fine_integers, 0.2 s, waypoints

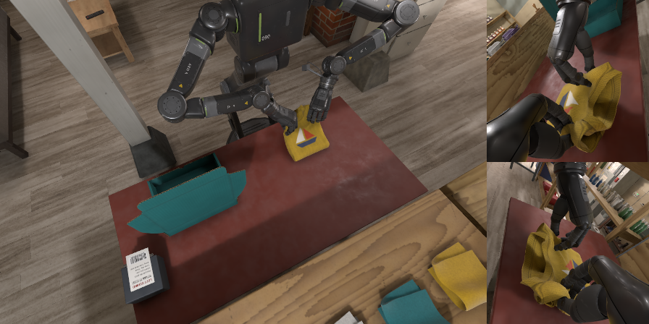R 319 -64 76, 5 7 -100, 57 82 9, 2, tips 16 39 125, 26 55 126, 4 56 126, -13 48 122, -27 51 109. L 323 59 76, 5 -6 -100, -64 76 -8, 1, tips 15 -43 124, 22 -60 125, 4 -59 126, -12 -53 122, -28 -55 110. Base. Camera 824 -473 932, -45 17 -88, 44 90 -5
31890,-6430,7592,9315,29740,1298,152,1637,3906,12489,2595,5534,12582,445,5580,12574,-1289,4821,12163,-2732,5064,10934,32257,5866,7584,-10650,29227,-1194,138,1475,-4346,12384,2164,-6049,12535,386,-5918,12572,-1243,-5306,12151,-2796,-5452,10953,0,0,0

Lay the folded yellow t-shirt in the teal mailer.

32728,-6498,9107,9327,29791,737,0,2014,7538,10522,1948,3557,11607,483,4390,11996,-1161,4396,11972,-2726,5070,10934,33065,5788,9100,-10711,29384,-763,0,1966,-7578,10609,2041,-4111,11718,450,-4781,12020,-1204,-5301,12140,-2790,-5459,10952,1,-1,3
